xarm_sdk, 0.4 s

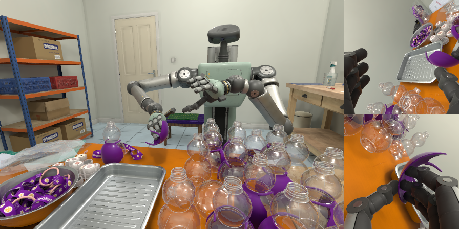R 603 -258 810, 89 39 -24, 40 -39 83, 0, tips 0 -11 143, 23 13 146, 0 4 146, -23 9 146. L 613 -144 963, 67 -72 -16, -52 -31 -80, 102, tips 0 61 146, 23 -58 147, 0 -59 147, -23 -58 147. Camera 1229 -74 1061, -95 -21 -25, -21 98 -2
right.set_servo_cartesian([602.9, -258.3, 809.8, 106.3, -30.3, 105.2])
right.set_gripper_position(0)
right.move_thumb(0.0, -10.9, 143.4)
right.move_index(23.0, 12.5, 145.9)
right.move_middle(0.0, 4.0, 145.7)
right.move_ring(-23.0, 8.7, 146.2)
left.set_servo_cartesian([613.4, -143.9, 962.6, -101.1, -35.5, -130.5])
left.set_gripper_position(685)
left.move_thumb(0.0, 60.6, 145.6)
left.move_index(23.0, -58.4, 146.9)
left.move_middle(0.0, -58.6, 146.9)
left.move_ring(-23.0, -58.4, 147.0)

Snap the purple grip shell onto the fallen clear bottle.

right.set_servo_cartesian([600.3, -250.6, 819.5, 103.2, -57.8, 108.7])
right.move_thumb(0.0, -0.8, 139.3)
right.move_index(23.0, 6.4, 143.8)
right.move_middle(0.0, -4.1, 142.6)
right.move_ring(-23.0, -0.4, 142.2)
left.set_servo_cartesian([611.2, -154.9, 945.7, -106.4, -27.8, -131.9])
left.set_gripper_position(689)
left.move_thumb(0.0, 61.0, 145.5)
left.move_index(23.0, -58.8, 146.8)
left.move_middle(0.0, -59.0, 146.9)
left.move_ring(-23.0, -58.8, 147.0)
